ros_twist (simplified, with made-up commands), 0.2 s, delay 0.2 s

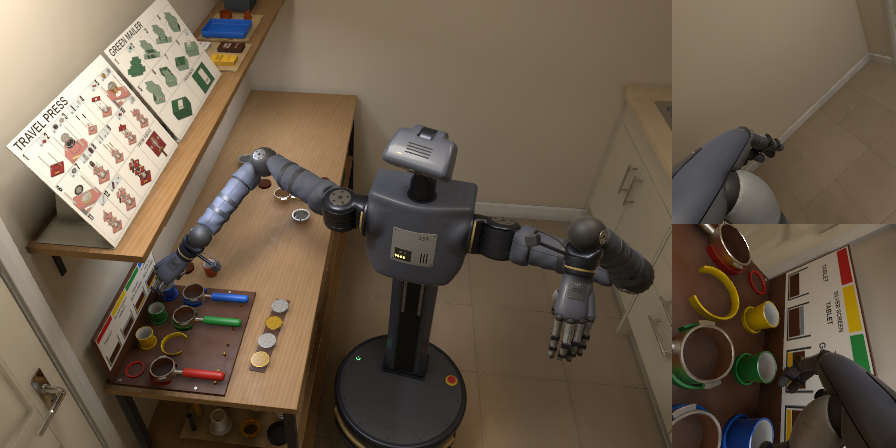R 242 -757 114, -18 -43 -88, 93 -38 0, 62, tips 15 8 124, 24 85 125, 7 85 125, -10 40 66, -22 39 60. L 420 351 485, 0 0 -100, -100 0 0, 96, tips 15 12 123, 21 -106 124, 4 -106 125, -13 -107 122, -28 -104 102. Base. Camera 1251 115 1440, -72 -22 -66, -28 96 -1

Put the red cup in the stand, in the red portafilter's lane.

right_twist: {linear: {x: -0.205, y: 0.056, z: -0.002}, angular: {x: -0.01, y: 0.00, z: -1.09}}
right_gripper: {position: 0.062}
right_thumb: {thumb_x: 0.000, thumb_y: 0.000, thumb_z: 0.000}
right_index: {index_x: 0.000, index_y: 0.000, index_z: 0.000}
right_middle: {middle_x: 0.000, middle_y: 0.000, middle_z: 0.000}
right_ring: {ring_x: 0.000, ring_y: 0.000, ring_z: 0.000}
right_little: {little_x: 0.000, little_y: 0.000, little_z: 0.000}
left_twist: {linear: {x: 0.000, y: 0.000, z: 0.000}, angular: {x: 0.00, y: 0.00, z: 0.00}}
left_gripper: {position: 0.096}
left_thumb: {thumb_x: 0.000, thumb_y: 0.000, thumb_z: 0.000}
left_index: {index_x: 0.000, index_y: 0.000, index_z: 0.000}
left_middle: {middle_x: 0.000, middle_y: 0.000, middle_z: 0.000}
left_ring: {ring_x: 0.000, ring_y: 0.000, ring_z: 0.000}
left_little: {little_x: 0.000, little_y: 0.000, little_z: 0.000}
cmd_vel: {linear: {x: 0.000, y: 0.000}, angular: {z: 0.00}}
